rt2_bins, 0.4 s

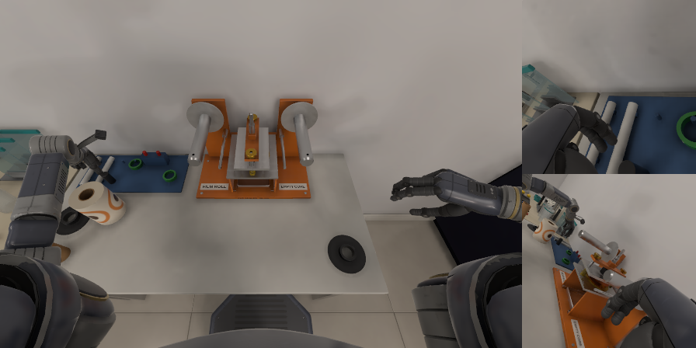R 313 -337 263, 24 41 -88, 44 77 47, 49, tips 15 15 125, 24 79 126, 6 79 125, -10 40 66, -21 39 59. L 542 601 94, 0 0 -100, -71 -71 0, 44, tips 15 -17 124, 24 -76 125, 6 -77 125, -10 -40 66, -21 -39 60. Base. Head 0 54. Camera 105 0 670, 58 0 -81, 0 -100 0

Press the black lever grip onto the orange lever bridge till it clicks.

0 128 128 128 128 128 128 125 128 128 128 128 128 128 128 128 128 128 128 128 128 128 128 128 127 111 128 128 128 165 128 124 128 128 133 128 128 133 128 128 128 128 128 128 128 128 128 128 128 128
